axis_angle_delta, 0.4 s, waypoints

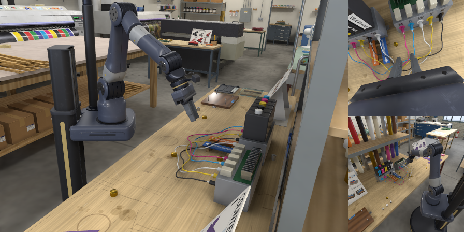R 421 -378 192, 42 -22 -88, -48 -88 -1, 24. Base. Camera 249 -1365 585, 9 93 -37, 100 -8 4

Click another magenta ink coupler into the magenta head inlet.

position: 0.2 0.0 0.0
base: 0.0 0.0 0.0
